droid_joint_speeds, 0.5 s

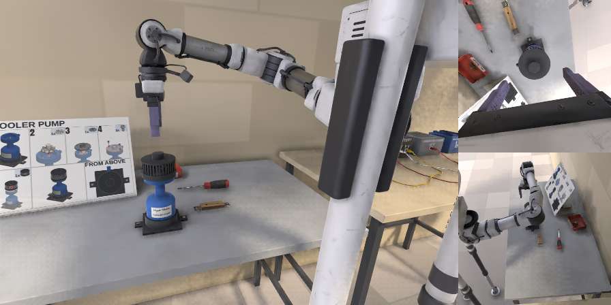R joints 7 103 -78 101 -74 99 15, 587 344 295, -1 0 -100, -99 16 1, 110. Torso joints 686. Base. Camera -93 407 441, 88 -36 -31, -36 -93 4

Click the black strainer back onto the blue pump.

done
